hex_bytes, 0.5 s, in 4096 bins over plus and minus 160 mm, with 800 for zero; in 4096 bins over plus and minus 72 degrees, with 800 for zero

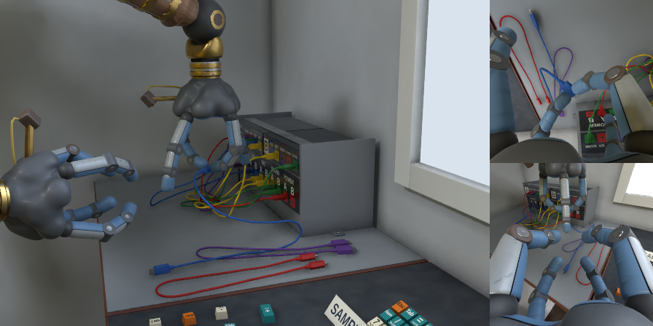R -210 225 786, 66 16 73, 46 69 -56, 55, tips 0 -37 179, 37 0 179, 0 37 179, -37 0 179. L -75 245 975, 0 100 0, -81 0 59, 10, tips 0 15 161, 116 0 177, 0 -15 163, -116 0 177. Base. Camera 1209, -1 23 97, 100 3 0

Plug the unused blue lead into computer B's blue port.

6AB6BD8B484F7957F8B7E800800800800800800800800800800800800800800800800800800FFF800800800800800800800800800800800800800800800
